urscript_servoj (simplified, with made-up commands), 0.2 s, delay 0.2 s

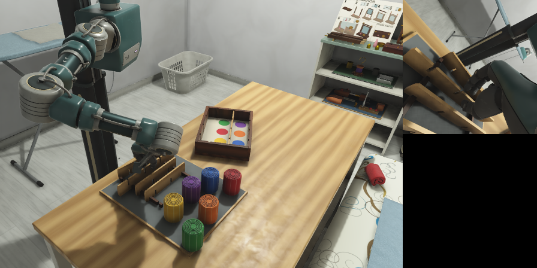R joints 69 80 -86 94 121 -103 -152, 336 -358 55, 0 31 -95, -94 34 11, 17, tips 14 31 124, 21 63 125, 4 62 125, -10 40 66, -21 39 59. Torso joints 633. Base. Camera 688 -1043 689, -21 80 -56, 96 28 4
servoj([1.1990, 1.3922, -1.4932, 1.6395, 2.1177, -1.7899, -2.6463])
rq_move(210)
set_thumb([0.014, 0.031, 0.124])
set_index([0.021, 0.063, 0.125])
set_middle([0.004, 0.062, 0.125])
set_ring([-0.010, 0.040, 0.066])
set_little([-0.021, 0.039, 0.059])
set_torso([0.633])
set_base([0.000, 0.000, 0.0000])

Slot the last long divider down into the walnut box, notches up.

servoj([1.2169, 1.3860, -1.5410, 1.6317, 2.1130, -1.7611, -2.6646])
rq_move(211)
set_ring([-0.010, 0.040, 0.065])
set_base([0.000, 0.000, -0.0003])
